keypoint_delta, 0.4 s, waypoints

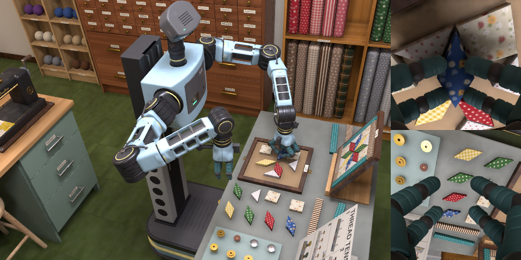R 4 987 944, 0 100 0, 12 0 99, 30, tips 19 -23 131, 19 23 131, -19 23 131, -19 -23 131. L 259 1221 1243, 0 100 0, 71 0 -71, 14, tips 19 15 109, 19 -15 109, -19 -16 109, -19 15 109. Base. Camera 1250, -6 64 76, 100 10 0

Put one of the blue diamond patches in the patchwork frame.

R500500500499500496500500505t500500500i500500500m500500500r500500500 L500510500490500510510500491t500496498i500508496m500508496r500493495 B500500500
